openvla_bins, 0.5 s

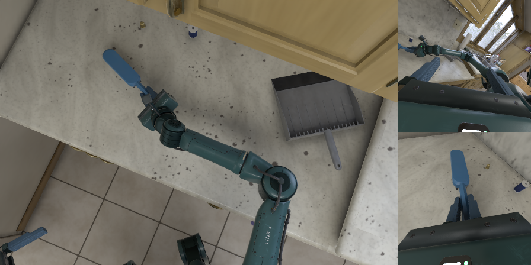R -158 -119 1095, -42 -59 69, 69 -70 -17, 18. L -300 250 712, 86 -48 17, 49 70 -52, 110. Camera 1149, 1 -19 -98

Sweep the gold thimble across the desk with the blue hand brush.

165 45 142 122 143 195 0 128 128 128 128 128 128 255
